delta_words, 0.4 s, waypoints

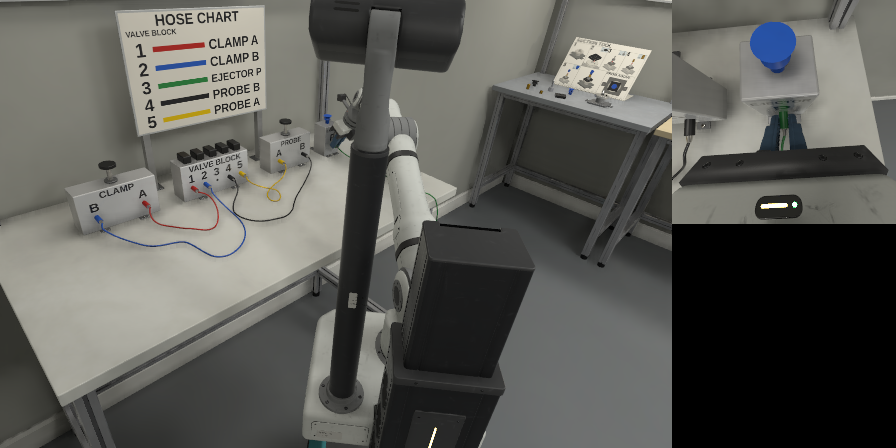R 40 605 1477, -38 84 40, 72 -1 70, 12. Base. Camera 1513, 4 54 84, 100 -7 0

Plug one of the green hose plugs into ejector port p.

R right 2 near 2 tipaway 0 close 11 B500500500
